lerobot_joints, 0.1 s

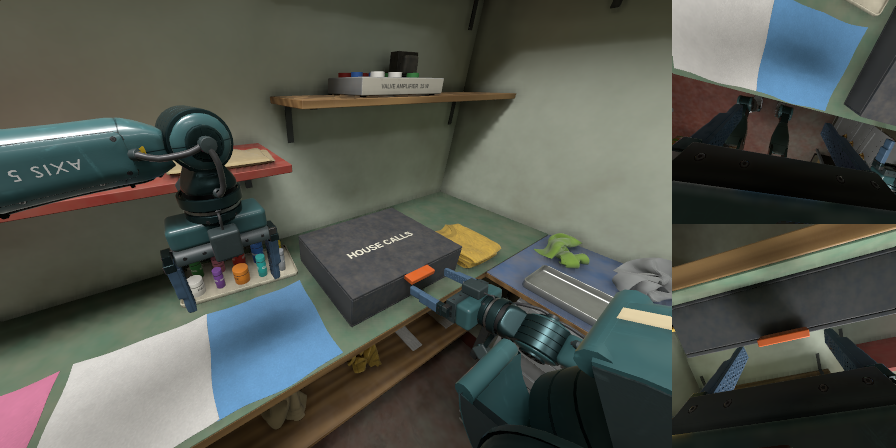R joints 112 141 -137 128 19 1 37, 334 -469 97, 98 -3 -21, 3 100 0, 107. L joints 110 2 -91 82 -70 92 -100, 411 -70 239, 0 0 -100, 0 -100 0, 110. Torso joints 367. Base. Head -33 30. Camera 105 -49 497, 73 -47 -50, -55 -84 0
{"right_j1.pos": 112.4, "right_j2.pos": 140.9, "right_j3.pos": -136.5, "right_j4.pos": 127.6, "right_j5.pos": 18.9, "right_j6.pos": 0.9, "right_j7.pos": 37.4, "right_grip.pos": 97, "left_j1.pos": 110.3, "left_j2.pos": 2.3, "left_j3.pos": -91.0, "left_j4.pos": 82.3, "left_j5.pos": -69.9, "left_j6.pos": 92.5, "left_j7.pos": -99.7, "left_grip.pos": 100, "t1.pos": 366.5, "forward.pos": 0.0, "left.pos": 0.0, "turn_left.pos": 0.0, "pan.pos": -33.1, "tilt.pos": 30.0}

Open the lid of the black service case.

{"right_j1.pos": 115.4, "right_j2.pos": 141.9, "right_j3.pos": -139.1, "right_j4.pos": 125.9, "right_j5.pos": 17.8, "right_j6.pos": 2.6, "right_j7.pos": 36.3, "right_grip.pos": 97, "left_j1.pos": 110.3, "left_j2.pos": 2.3, "left_j3.pos": -91.1, "left_j4.pos": 82.3, "left_j5.pos": -69.9, "left_j6.pos": 92.5, "left_j7.pos": -99.7, "left_grip.pos": 100, "t1.pos": 366.5, "forward.pos": 0.0, "left.pos": 0.0, "turn_left.pos": 0.0, "pan.pos": -33.0, "tilt.pos": 30.2}
